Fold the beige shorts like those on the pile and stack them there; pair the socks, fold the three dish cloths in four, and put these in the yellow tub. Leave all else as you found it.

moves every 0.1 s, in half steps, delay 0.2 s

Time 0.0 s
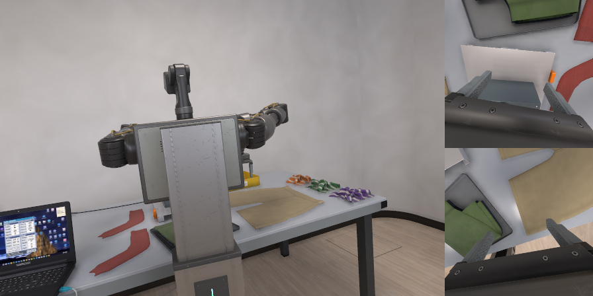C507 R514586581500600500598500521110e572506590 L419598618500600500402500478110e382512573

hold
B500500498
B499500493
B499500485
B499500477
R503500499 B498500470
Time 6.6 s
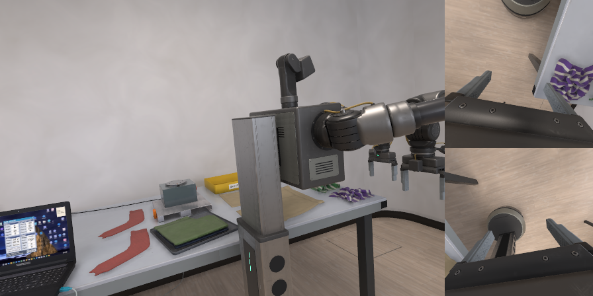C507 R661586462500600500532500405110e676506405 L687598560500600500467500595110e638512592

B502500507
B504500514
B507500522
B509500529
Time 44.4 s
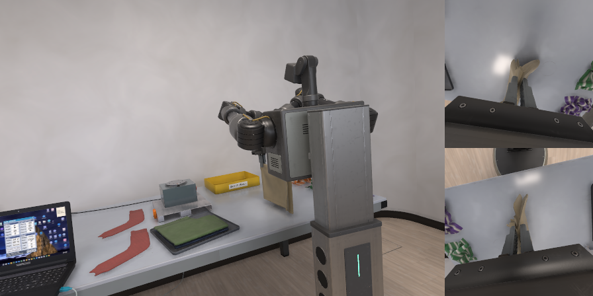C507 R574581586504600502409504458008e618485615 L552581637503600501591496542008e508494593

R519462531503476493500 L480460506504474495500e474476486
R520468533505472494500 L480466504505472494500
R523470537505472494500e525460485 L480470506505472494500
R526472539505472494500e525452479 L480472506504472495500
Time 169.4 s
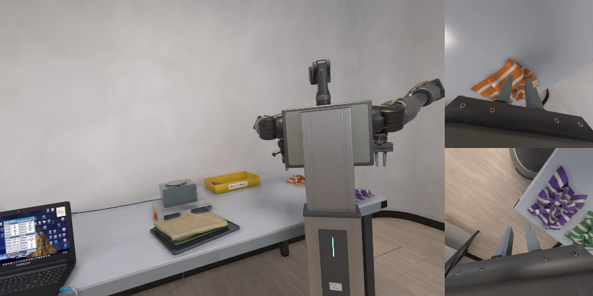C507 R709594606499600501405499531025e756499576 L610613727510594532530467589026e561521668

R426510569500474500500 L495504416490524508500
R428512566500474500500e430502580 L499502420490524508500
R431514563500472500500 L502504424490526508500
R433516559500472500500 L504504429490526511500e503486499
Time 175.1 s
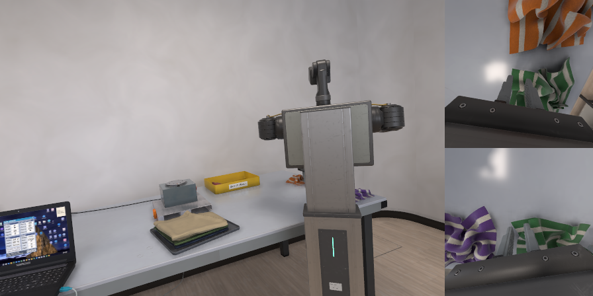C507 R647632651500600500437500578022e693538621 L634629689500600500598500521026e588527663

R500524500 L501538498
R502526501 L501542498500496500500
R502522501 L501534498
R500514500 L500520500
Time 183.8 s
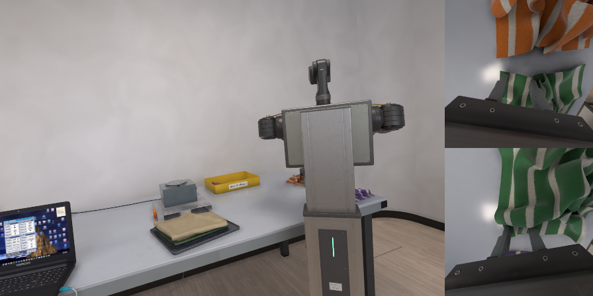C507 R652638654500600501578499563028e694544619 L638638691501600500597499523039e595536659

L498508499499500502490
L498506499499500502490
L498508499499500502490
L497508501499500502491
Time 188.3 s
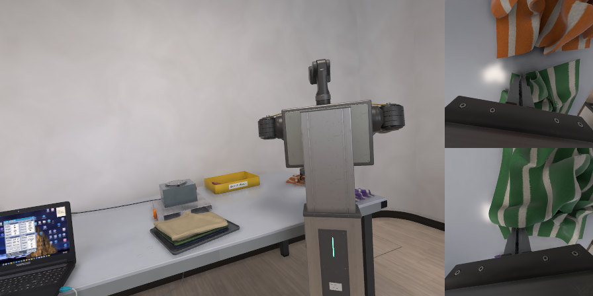C507 R652638654500600500578500563002e694544619 L638638691500600500597499523003e596536659

L500506500
hold
L500508500
hold
R502506501
hold
R502508501
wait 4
R501494498 L499494502
R501478498500498500500 L497476503498498499500e487490509
R502456496 L496454505500494500500e480478515
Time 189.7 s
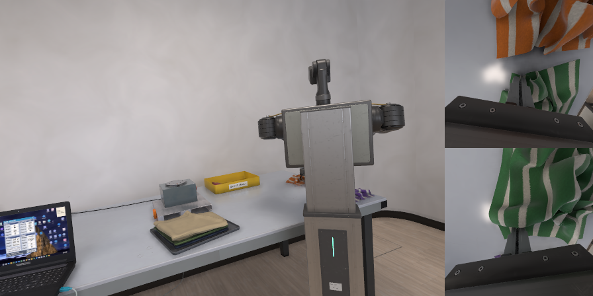C507 R652638654500600500578500563002e694544619 L638638691500600500597499523003e596536659

R501440494e514446509 L492440503499494502500e481466513
R500434491e511434510 L493434501499494502500e484454510
R501432494498498499500e503422508 L493432501498494499500
R503434495e501420507 L492434498500492500500
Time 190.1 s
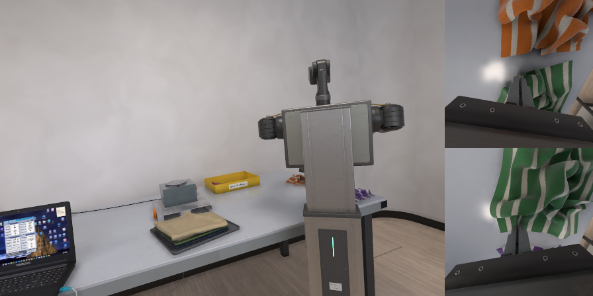C507 R652631654500600501577500563002e697539620 L637631692500600500597500526003e592532661

R503434495498496499500 L489434499500488500500
R503434493499494502500e514436498 L488434497499486502500
R506430492499494502500e511430494 L488430497497486501500
R508430493500494500500e508426493 L487430494500486500500e476446504
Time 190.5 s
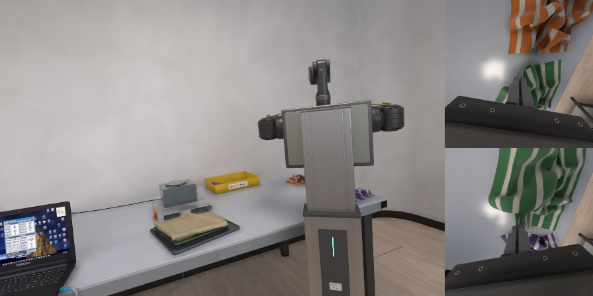C507 R652616652500600500576500565002e698520621 L635616692500600500595500533003e586520664

R509434491498492499500e509440491 L484434492500484500500
R507432494500492500500e511448490 L483432494500484500500
R508438493500494500500e512452488 L484438492497484501500
R510444489500494500500 L482444492497484501500e477456498
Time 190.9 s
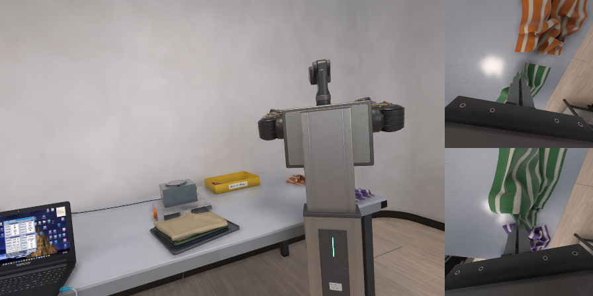C507 R653603651500600500573500568002e700510620 L633603691500600500591500541003e582512664

R510448489500492500500e509450486 L483448490500482500500
R508454488500488500500e505446485 L480452486500478500500
R508456488498484499500e505450485 L481456480500474500500e473460496
R509458485498482499500e510460483 L479458475500472500500e471458495
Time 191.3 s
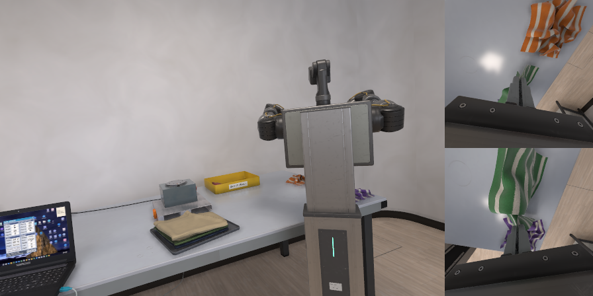C507 R655590649500600500569500572002e703497616 L629590689500600500585500553003e575501664

R512458484500482500500e515464483 L479458468499472502500e470456493
R513460482500482500500 L479458459499472502500e468458492
R513462482499482502500 L478462452499472502500e467460491
R512464479500482500500 L477464445498470499500e466458488
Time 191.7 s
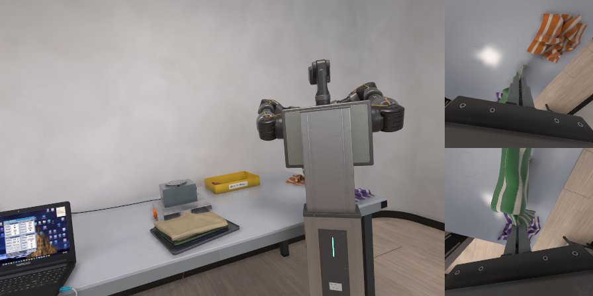C507 R657583646500600500561500579002e704491614 L625583685500600500574500567003e571495663

R512464479500482500500 L476466443498470499500e464458488
R510468478498482499500 L474468437500472500500
R513472477498482499500 L474470433499472502500
R514476475500482500500 L476474429497472501500e472466485
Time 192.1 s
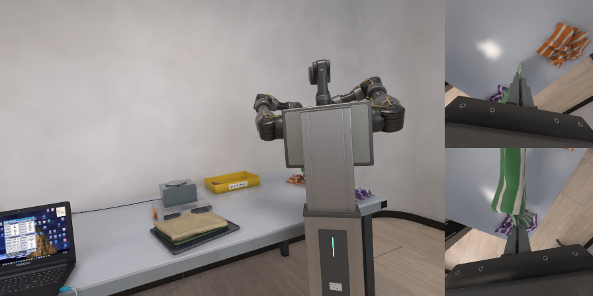C507 R660575642500600500551500586002e708485610 L621575674500600500559500581003e564486661

R515478476500482500500 L476476429497472501500e475460482
R514482480500486500500 L480482438500478500500e480472486
R509488485500490500500 L485488456500484500500e487486494
L493496477
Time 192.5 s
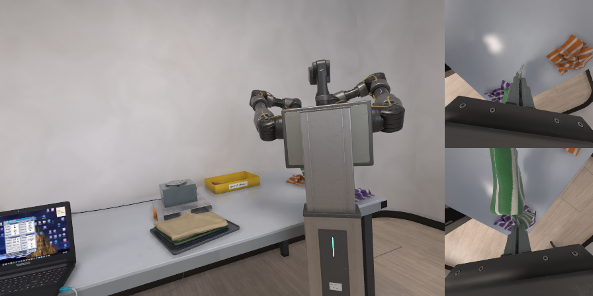C507 R662570638500600500539500592002e712480606 L616570661500600500542500591003e557480658

L496500494497496501500
L500502500
hold
hold
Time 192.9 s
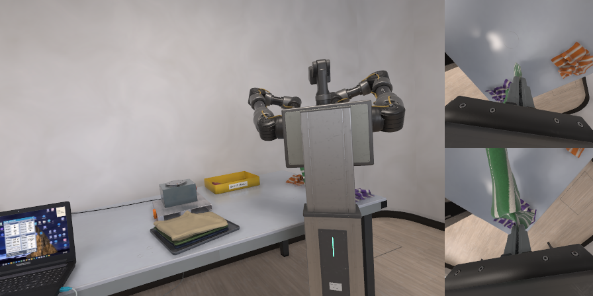C507 R663568636500600500535500594002e713479605 L614568655500600500535500594003e556478657

hold
hold
L501500498
hold
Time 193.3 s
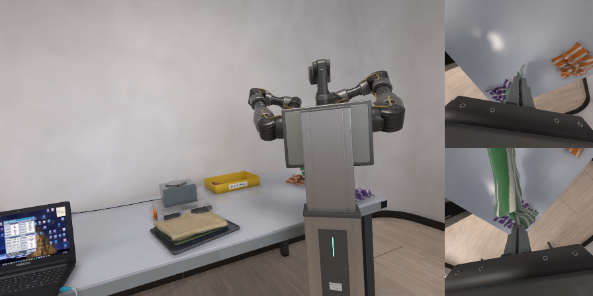C507 R663568636500600500535500594002e713479605 L614568655500600499535501594003e556478658

hold
hold
hold
hold
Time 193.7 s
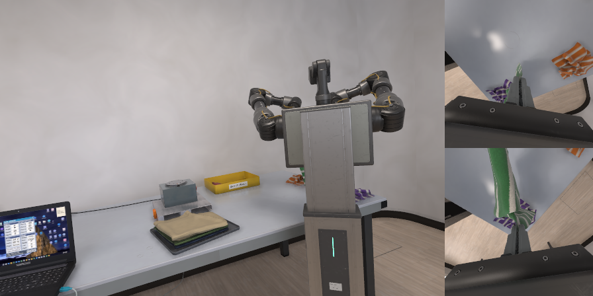C507 R663569636500600500535500594002e713479605 L614568654500600499535501594003e556478658

hold
hold
hold
hold
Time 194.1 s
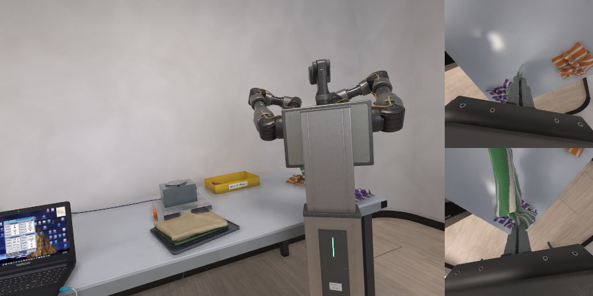C507 R663569636500600500535500594002e713479605 L614568654500600499535501594003e556478658

hold
hold
hold
hold
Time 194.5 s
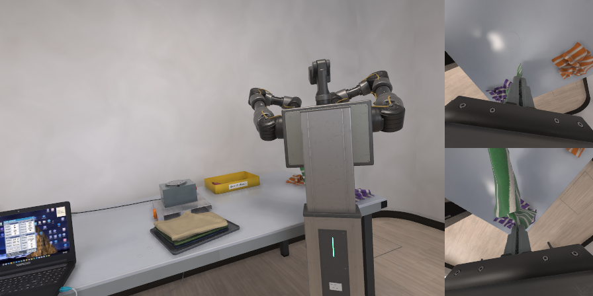C507 R663569636500600500535500594002e713479605 L614568654500600499535501594003e556478658

hold
hold
hold
hold
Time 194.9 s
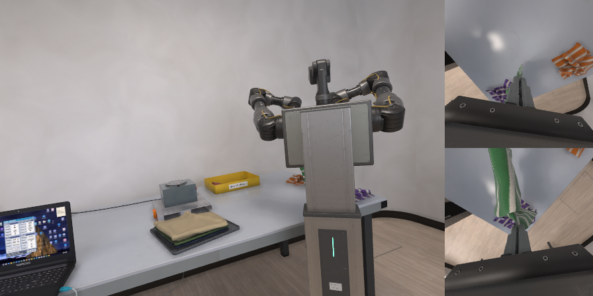C507 R663569636500600500535500594002e713479605 L614568654500600499535501594003e556478658

hold
hold
hold
hold
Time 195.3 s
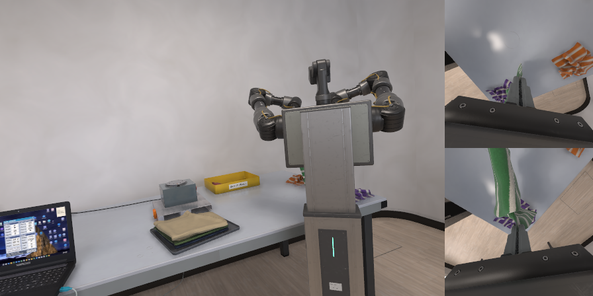C507 R663569636500600500535500594002e713479605 L614568654500600499535501594003e556478658

B503500507
B509500521
B516501540
R496502505498498499500 L495502506 B522501556
B526502567
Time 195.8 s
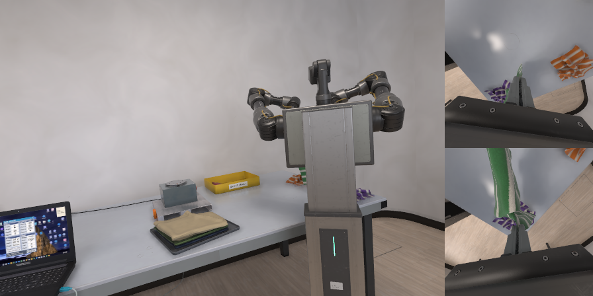C507 R661568639500600500532500595002e712479608 L611568656500600500532500595003e554478658

R494500504 L494502504 B528502571
B528502569
B525502562
B520501550
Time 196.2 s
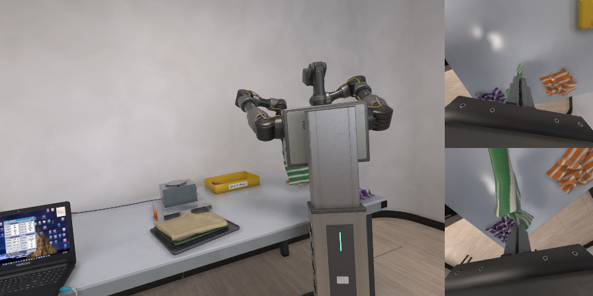C507 R643569658500600499513501599002e700479635 L590568665500600499514501599003e536478656

B514501534
R503498497 L503498497
R506498496
R507498494
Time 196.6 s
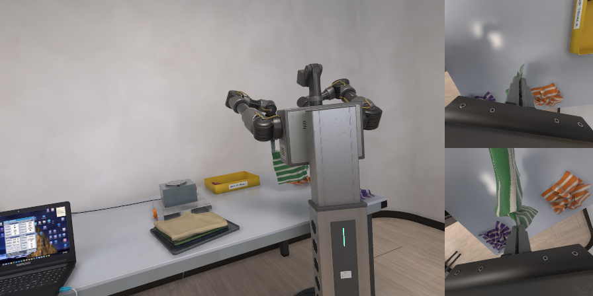C507 R629569668501600499500501600002e687479655 L576569669500600499501501600003e521478652

hold
hold
R497502503500500500500
hold
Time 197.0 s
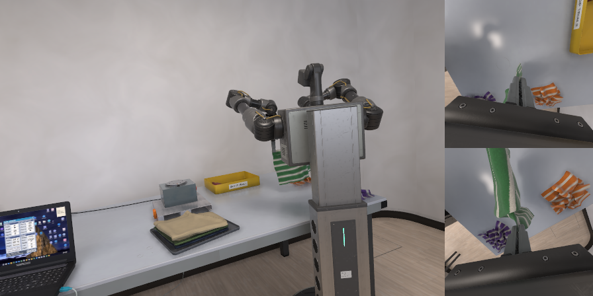C507 R630568667500600500501500600002e687479656 L577568668500600499501501600003e521478652

hold
L503498497
hold
hold
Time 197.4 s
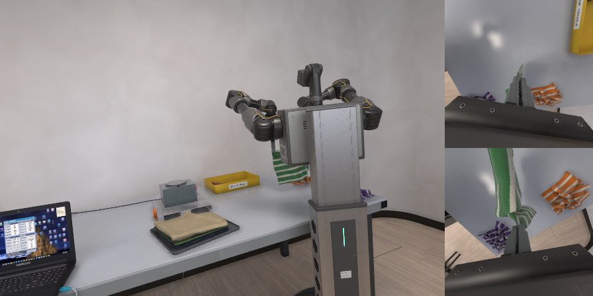C507 R630569668500600500501500600002e687479656 L577568668500600499501501600003e521478652

hold
hold
hold
hold
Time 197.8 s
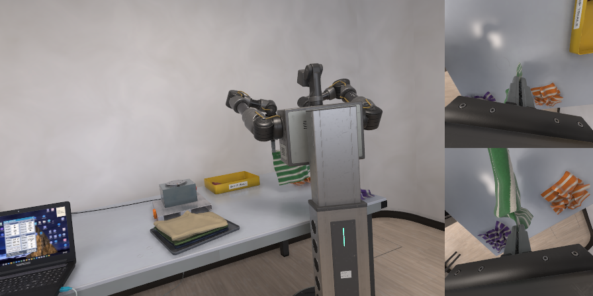C507 R630569668500600500501500600002e687479656 L577568669500600499501501600003e521478652

hold
hold
hold
hold
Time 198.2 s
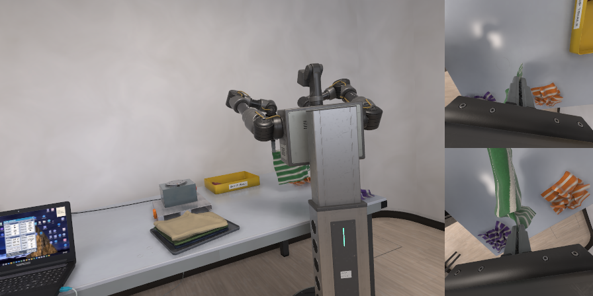C507 R630569668500600500501500600002e687479656 L577568668500600499501501600003e521478652

hold
hold
R495502491 L493502492
R491506482 L483506483
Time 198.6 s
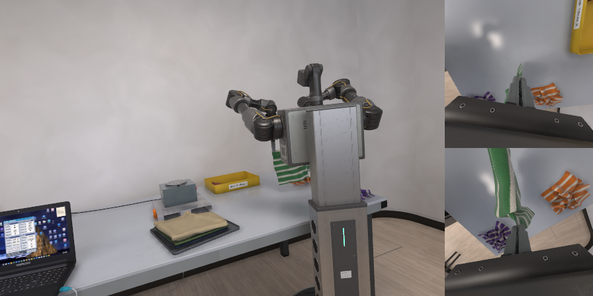C507 R630569668500600500501500600002e687479656 L577568668500600499501501600003e521478652

R482510472 L473510472
R478510468 L468512465
R476512462 L464512463
R476512462 L464512463
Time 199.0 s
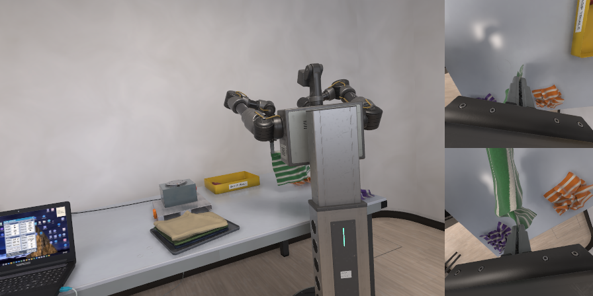C507 R628570664500600500501500600002e686480656 L573570665500600499501501600003e518479651

R476514462 L464514463
R477512465 L467514462
R477512463 L465514462
R477512463 L465512462
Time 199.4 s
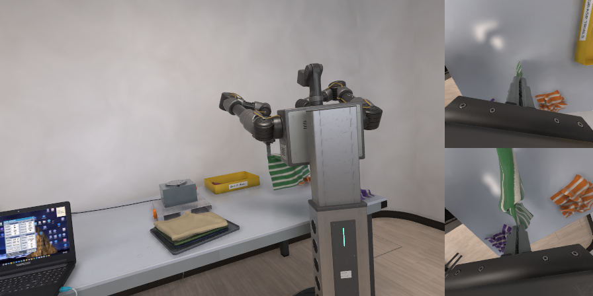C507 R622573656500600500501500600002e679481657 L565573656500600499501501600003e509481648

R476512462 L465512462500498500500
R477512465 L466512464e469502481
R482510472 L471510471
R488508479 L481508480
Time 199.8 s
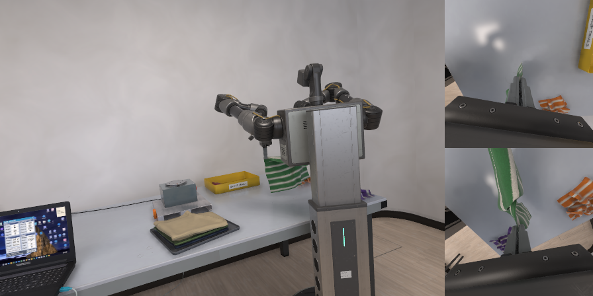C507 R618575649500600500501500600002e675483658 L559575650500600500501500600003e503482646

L492504490
hold
hold
hold
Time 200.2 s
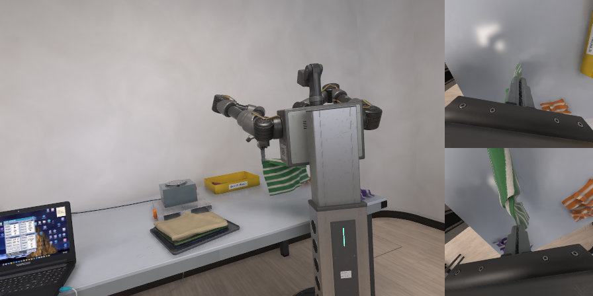C507 R616576646500600500501500600002e671484658 L556577646500600500500500600003e499483643

hold
hold
hold
hold
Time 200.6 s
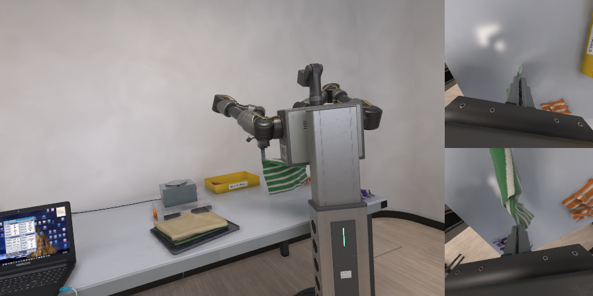C507 R616576646500600500501500600002e671484658 L556576646500600500500500600003e500483643

R501500498
hold
hold
hold
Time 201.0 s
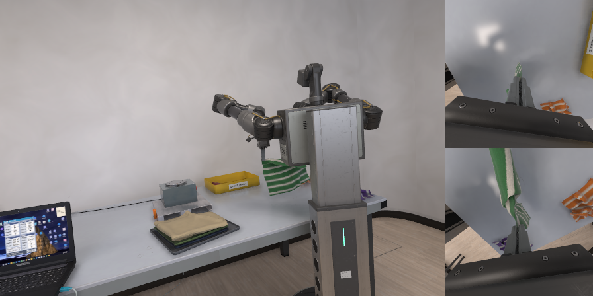C507 R616576646500600500501500600002e671484658 L556576646500600500500500600003e500483643

hold
hold
hold
hold
